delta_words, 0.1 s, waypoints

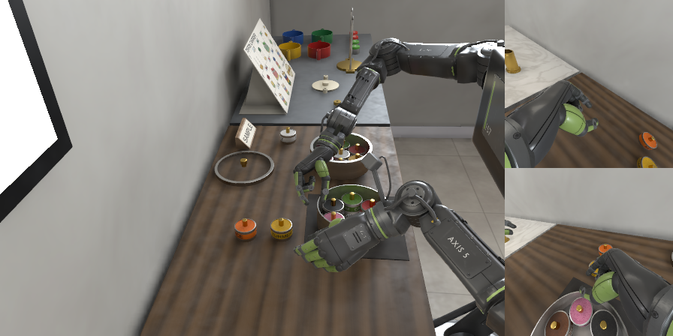R 103 680 887, 7 70 -71, -100 2 -8, 13, tips 15 27 124, 15 67 126, 6 43 72, -10 40 65, -22 40 58. L 59 592 633, -54 64 54, 71 1 71, 13, tips 15 -27 124, 15 -66 125, 7 -44 74, -10 -40 66, -21 -39 60. Base. Camera 778, -4 54 84, 100 7 0

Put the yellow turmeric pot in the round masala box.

R left 11 up 1 away 6 cw 2 close 1t500500500i500500500m500500501r500500500l500500501 L near 1 open 1t500500500i500500500m500500500l500500500 B500500500
